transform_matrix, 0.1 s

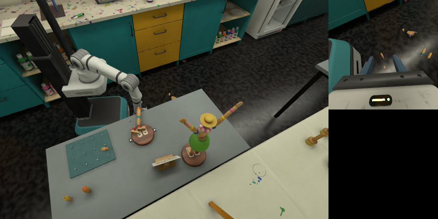R 435 -58 339, 14 75 -65, 98 -19 -1, 56. Base. Camera 525 -1020 1662, 7 57 -82, 99 -11 1
matrix: 0.134 0.981 0.142 0.435 0.631 -0.195 0.751 -0.058 0.764 -0.011 -0.645 0.339; gripper: 0.056
base: 0.000 0.000 0.000

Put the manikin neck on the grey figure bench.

matrix: 0.134 0.981 0.142 0.435 0.631 -0.195 0.751 -0.058 0.764 -0.011 -0.645 0.316
